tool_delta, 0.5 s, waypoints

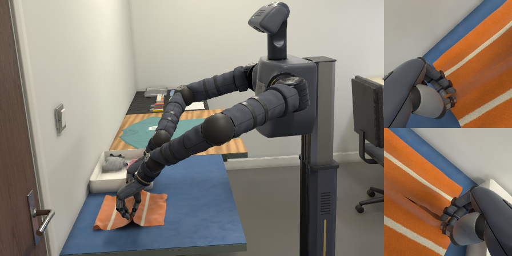R -252 703 1715, 0 100 0, -100 0 -2, 0, tips 15 43 122, 22 56 125, 4 55 124, -12 52 122, -28 54 109. L -255 703 1495, 0 100 0, 100 0 -4, 0, tips 16 -40 123, 21 -54 125, 4 -55 125, -13 -51 121, -27 -53 109. Base. Camera 748, -1 26 97, 100 6 0

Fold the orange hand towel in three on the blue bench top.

R500502486500500500500t501510496i499492497m500499500r500499500l500500500 L499500486500500500500t501487495i500507497m500502499r500499500l500500500 B500500500
